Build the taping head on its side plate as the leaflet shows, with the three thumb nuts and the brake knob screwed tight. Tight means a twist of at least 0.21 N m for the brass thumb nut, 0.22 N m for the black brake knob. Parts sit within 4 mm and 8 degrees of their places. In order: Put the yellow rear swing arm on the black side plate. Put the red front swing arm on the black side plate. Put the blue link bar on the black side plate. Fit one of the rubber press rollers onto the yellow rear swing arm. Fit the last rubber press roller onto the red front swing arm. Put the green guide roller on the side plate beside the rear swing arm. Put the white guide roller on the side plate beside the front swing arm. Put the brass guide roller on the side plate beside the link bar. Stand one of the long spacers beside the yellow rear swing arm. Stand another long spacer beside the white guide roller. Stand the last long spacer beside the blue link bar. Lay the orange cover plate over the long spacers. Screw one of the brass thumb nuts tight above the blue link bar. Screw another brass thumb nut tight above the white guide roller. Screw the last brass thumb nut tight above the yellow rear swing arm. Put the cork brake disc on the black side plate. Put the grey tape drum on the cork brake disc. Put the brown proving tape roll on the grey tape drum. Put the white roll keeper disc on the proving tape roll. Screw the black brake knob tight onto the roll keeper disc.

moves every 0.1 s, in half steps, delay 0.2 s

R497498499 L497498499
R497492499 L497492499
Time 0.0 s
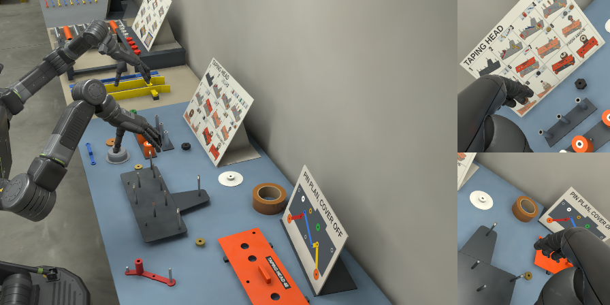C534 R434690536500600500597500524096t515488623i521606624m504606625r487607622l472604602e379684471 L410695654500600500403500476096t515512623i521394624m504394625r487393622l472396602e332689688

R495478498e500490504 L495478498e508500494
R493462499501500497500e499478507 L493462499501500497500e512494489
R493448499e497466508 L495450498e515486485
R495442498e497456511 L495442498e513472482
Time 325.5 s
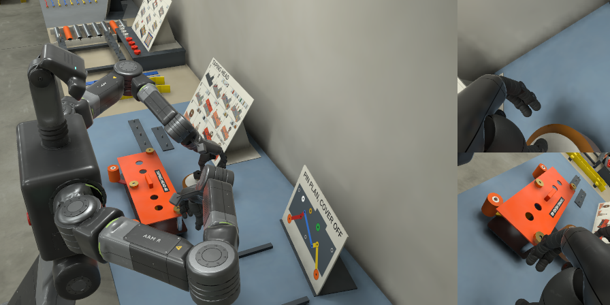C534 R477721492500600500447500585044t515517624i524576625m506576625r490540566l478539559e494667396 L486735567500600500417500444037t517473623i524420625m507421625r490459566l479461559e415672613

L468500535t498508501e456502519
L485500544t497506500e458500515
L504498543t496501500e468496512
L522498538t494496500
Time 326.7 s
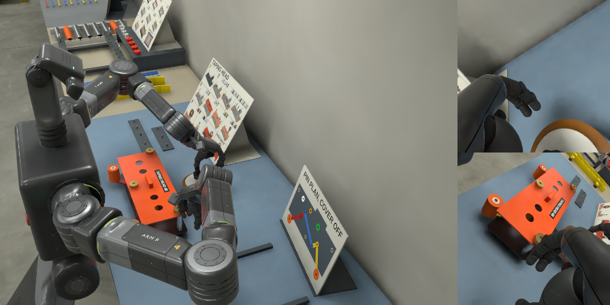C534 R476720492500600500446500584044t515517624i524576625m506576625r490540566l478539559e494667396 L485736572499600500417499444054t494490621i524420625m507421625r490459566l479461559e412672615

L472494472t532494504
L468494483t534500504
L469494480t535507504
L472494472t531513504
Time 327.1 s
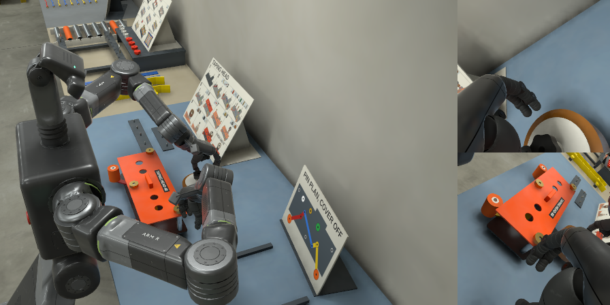C534 R476720493500600500446500584044t515517624i524576625m506576625r490540566l478539559e494667396 L481736569500600501417500444034t494470619i524420625m507421625r490459566l479461559e412671615

L482496466t528519504
Lt528517502
L504498491t509508500
Lt490504501
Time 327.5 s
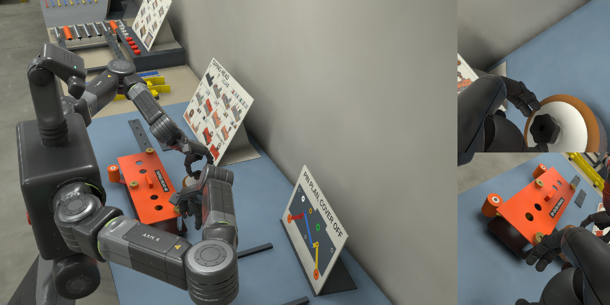C534 R476720492500600500447500585044t515517624i524576625m506576625r490540566l478539559e494667395 L475736567500600500417500445044t521479624i524420625m507421625r490459566l479461559e410672616

Lt487501501
L496498502t488499500
Lt494501500i500498500m500498500
L499494489
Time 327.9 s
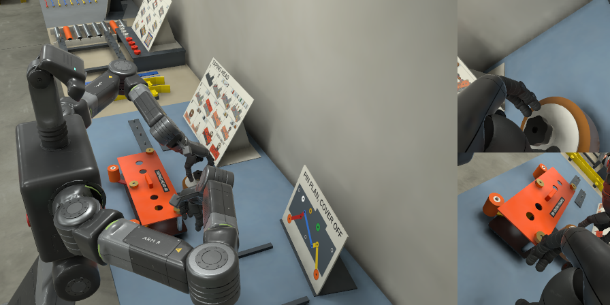C534 R476720491500600500447500585044t515517624i524576625m506576625r490540566l478539559e494667396 L476736565500600500417500444051t521486624i524420625m507421625r490459566l479461559e410672615

L501490484
L501472488
L498462501
L498482510
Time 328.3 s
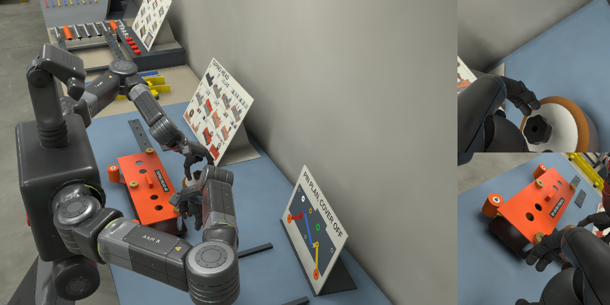C534 R476720492500600500447500584044t515517624i524576625m506576625r490540566l478539559e494667396 L476735565500600500417500444053t516487624i524419625m507419625r490459566l479461559e411672615

L495514512e489500506
L497528508
L499522503
L499512498
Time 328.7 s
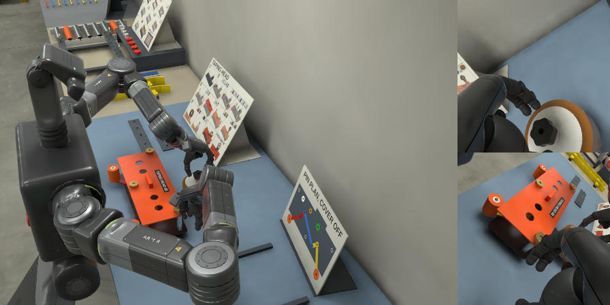C534 R476720492500600500447500584044t515517624i524576625m506576625r490540566l478539559e494667396 L476732565500600500417500444053t516487624i524419625m507419625r490459566l479461559e410670615

hold
hold
hold
L498498501t499495500i500505500m499505500
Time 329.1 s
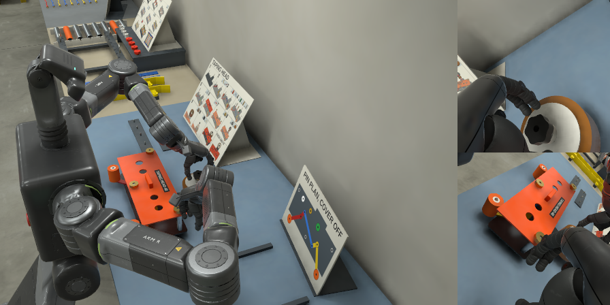C534 R476720492500600500447500584044t515517624i524576625m506576625r490540566l478539559e494667396 L476736566500600500417500444053t516487624i524419625m507419625r490459566l479461559e410671615

L501498502
Lt500495500i500505500m500505500
Lt500496500i500505500m500505500
Lt500496500i500505500m500505500
Lt500496500i500505500m500505500
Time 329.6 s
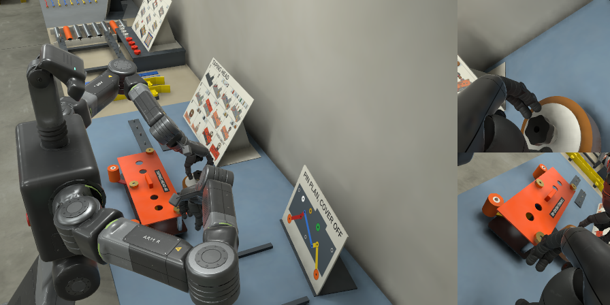C534 R476720492500600500447500584044t515517624i524576625m506576625r490540566l478539559e494667396 L476735566500600500417500444044t515483625i524423625m506424625r490459566l479461559e410671615

Lt500496500i500505500m500505500
Lt500496500i500505500m500505500
Lt500495500i500506500m500505500
Lt500499500i500501500m500501500
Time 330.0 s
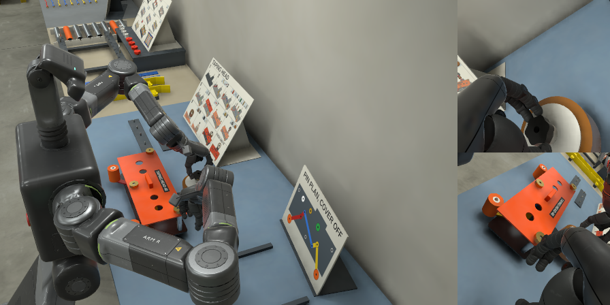C534 R476720492500600500447500584044t515517624i524576625m506576625r490540566l478539559e494667396 L476735566500600500417500444033t515478625i524430626m506430625r490459566l479461559e410671615

Lt501488497i499505498m500506497r500500498l500500499
Lt502477493i498510496m500511495r500500497l500500497
Lt503469489i498515495m499514494r500500497l501500497
Lt503471490r500500497
Lt503471490i498515496m500515495r500500497l501499498
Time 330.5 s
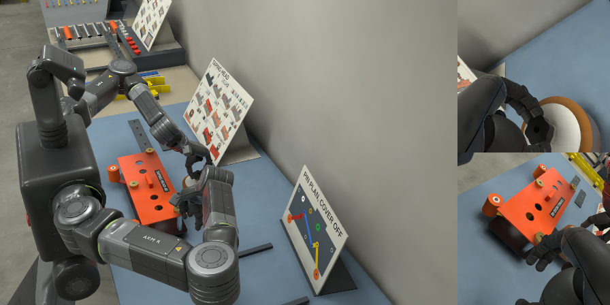C534 R476720492500600500447500584044t515517624i524576625m506576625r490540566l478539559e494667396 L476736566500600500417500444029t515476624i524432625m506432625r490459565l478460558e410671615

Lr500500497l500500498
L500498500500510500500r500500497l500500498
L499498498500528500500r500500497l500500498
L499498498500542500500
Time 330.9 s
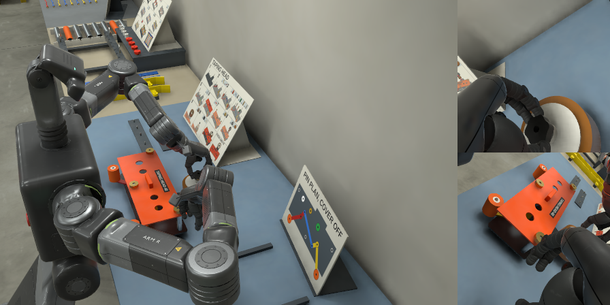C534 R476720492500600500447500584044t515517624i524576625m506576625r490540566l478539559e494667396 L476736566500600500417500444027t515475624i524433625m506433625r490459561l479460555e410671615

L499498498500548500500r500499498l500499498
L499498498499550498500
L499498498499550498500
L499498498500550500500m499514494r499499499l500499499e459490512
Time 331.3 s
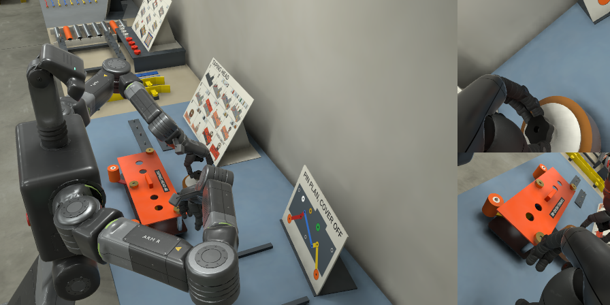C534 R476720492500600500446500584044t515517624i524576625m506576625r490540566l478539559e494667396 L476736566500600500408500461028t515475624i524433625m506433625r490460558l479460553e404671618

L499498498500550500500
L499498498500548500500
L499498498500548500500t502471490r500499499
L499498498500550500500
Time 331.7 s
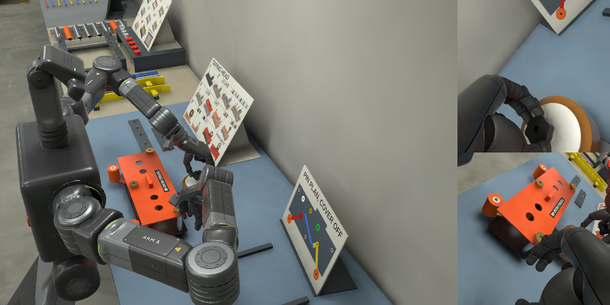C534 R476721492500600500447500584044t515517624i524576625m506576625r490540566l478539559e494667396 L476736566500600500400500499027t516475624i524433625m506433625r490458557l478458551e396670620

L499498498498550501500
L499498498500550500500e495490498
L499498498499550498500
L499498498499550498500
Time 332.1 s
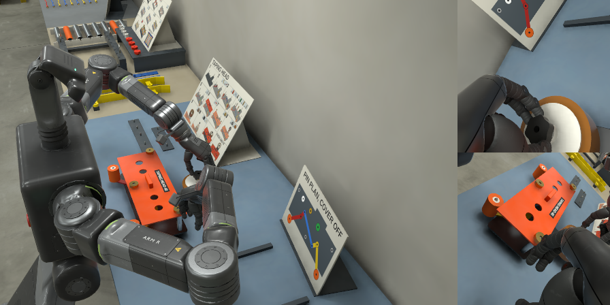C534 R476720492500600500447500584044t515517624i524576625m506576625r490540566l478539559e494667396 L476736566500600500404500528027t516475624i524433625m505433625r490457556l478458551e392669620

L499498498500550500500t499471490
L499498498500550500500
L497498499500550500500
L497498499500550500500e519510497
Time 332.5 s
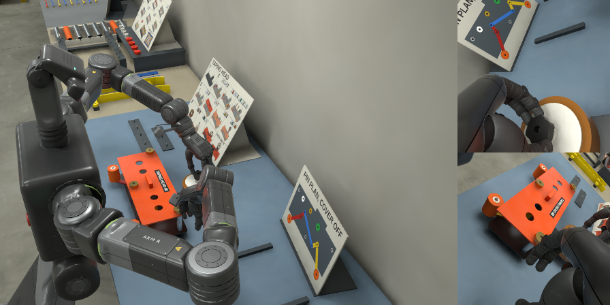C534 R476720492500600500447500585044t515517624i524576625m506576625r490540566l478539559e494667396 L476736566500600500421500561027t518475624i524433625m505434625r490457556l478458551e393669620

L497498499502552499500t497471490
L496498497500552500500
L496498497500550500500
L497498499500544500500t495471490
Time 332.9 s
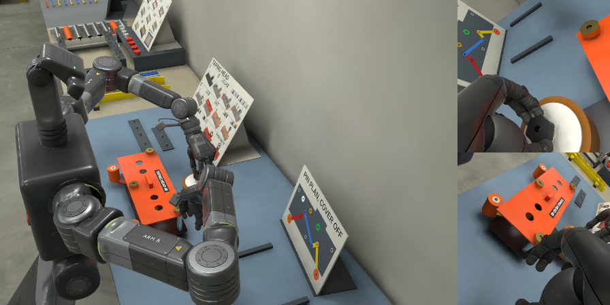C534 R476720492500600500447500585044t515517624i524576625m506576625r490540566l478539559e494666396 L476736566499600500446500584027t519475624i524432625m505434625r490457556l478458551e397671619

L497498499500532500500
L496496497500524500500t493471489m501512495e518498495
L497498499500492500500
hold
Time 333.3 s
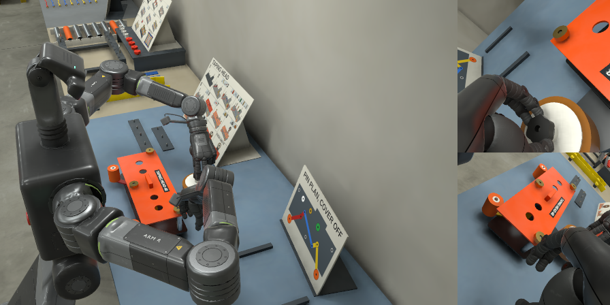C534 R476720492500600500446500584044t515517624i524576625m506576625r490540566l478539559e494666396 L476736566499600500471500596027t520475624i524432625m505434625r490457556l478458551e402673618

Lt491471489
hold
hold
L499496498t496484496i499509498m501507498
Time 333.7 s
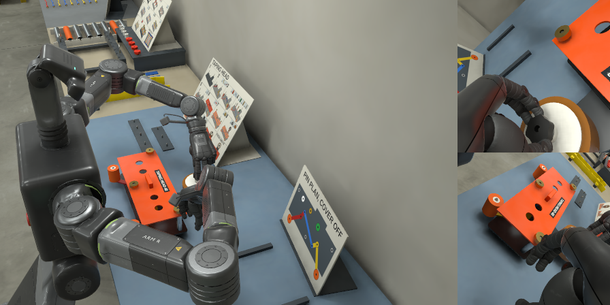C534 R476720492500600500446500584044t515517624i524576625m506576625r490540566l478539559e494667396 L476736566499600499467500594027t518475624i524432625m505433625r490457556l478458551e402673618

Lt500498500i500501500m500501500
L499494498t500501500i500499500m500499500
L497490499t499501500i500498500m500498500
L497472499t499501500i500498500m500498500
L500450500t499502500i500498500m500498500
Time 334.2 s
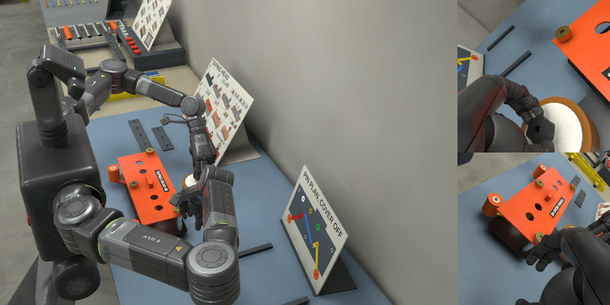C534 R476720492500600500447500585044t515517624i524576625m506576625r490540566l478539559e494667396 L476735566499600499468500595031t519477625i524431626m505432625r490457556l478458551e402672618

L512428501502504499500t499506500i500493500m500493500r500502502l500501501
L526416502502508499500t498511500i500488500m500487500r500502506l500500503
L546412506500510500500t498511500i499488500m501487500r500500505l500501504
L561418509500510500500t498507500r500500503l501503504
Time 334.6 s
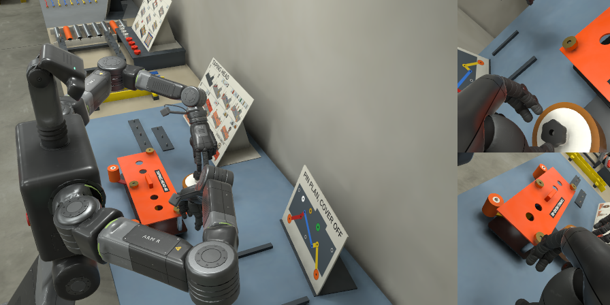C534 R476720492500600500447500584044t515517624i524576625m506576625r490540566l478539559e494667396 L478725566500600500469500595041t518482625i524425626m505426626r490459557l478459552e402670618

L565426509500510500500r500500502l501502505e562470472
L562436506502510499500r500500502e563472469
L551446507502508499500r500500502e551474471
L541456506502506499500r500500502l500500501
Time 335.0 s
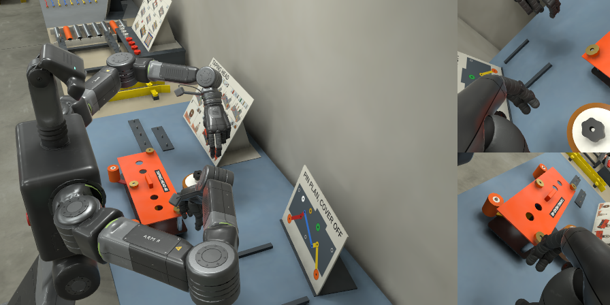C534 R476720492500600500447500584044t515517624i524576625m506576625r490540566l478539559e494666396 L489710568500600500476500597060t516490625i523416626m506416626r490459562l479461558e412665614

L530466505r500500502
L523472501
L512484501r500501501
Lr500501501
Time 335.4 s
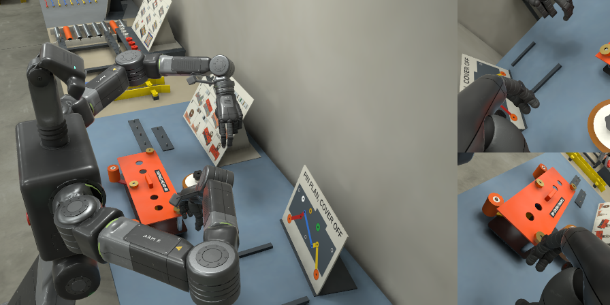C534 R476720492500600500446500584044t515517624i524576625m506576625r490540566l478539559e494666396 L498701569500600500480500598060t515491625i523416626m506415626r490459565l478461559e421661609

hold
hold
hold
hold
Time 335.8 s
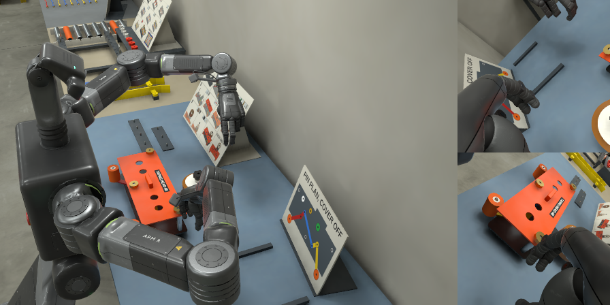C534 R476720492500600500447500584044t515517624i524576625m506576625r490540566l478539559e494666396 L499700569500600501479499598060t515491625i523416626m506415626r490460566l478461559e423660608

hold
hold
hold
hold
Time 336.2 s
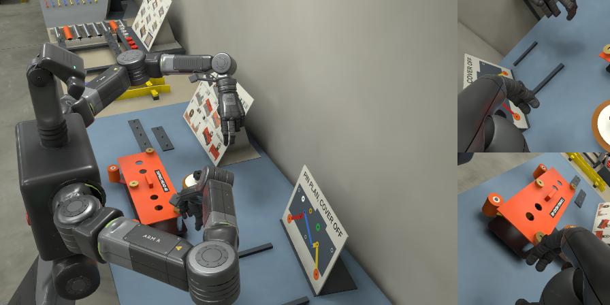C534 R476720492500600500447500585044t515517624i524576625m506576625r490540566l478539559e494666396 L499700569500600501479499598060t515491625i523416626m506415626r490460566l478461559e422660608

hold
hold
hold
hold
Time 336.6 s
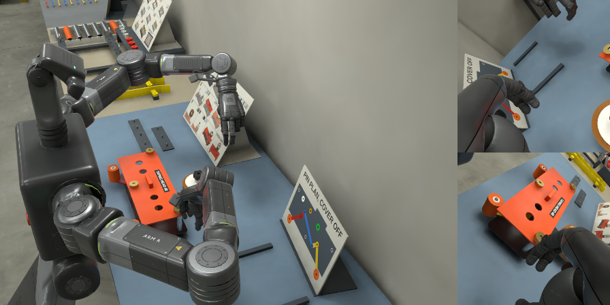C534 R476720492500600500447500585044t515517624i524576625m506576625r490540566l478539559e494666396 L499700569500600501479499598060t515491625i523416626m506415626r490460566l478461559e422660608

done
